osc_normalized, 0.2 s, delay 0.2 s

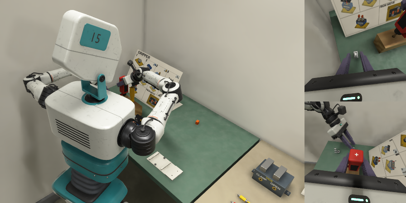R 572 240 175, 23 74 -64, 96 -30 0, 43. L 594 393 64, 53 -29 -80, -48 -88 0, 38. Base. Camera -569 -616 1068, 71 39 -59, 51 -86 4

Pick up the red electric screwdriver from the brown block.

[0.000, 0.000, 0.000, 0.000, 0.000, 0.000, 0.50, 0.000, 0.000, 0.000, 0.000, 0.000, 0.000, 0.41, 0.000, 0.000, 0.000]
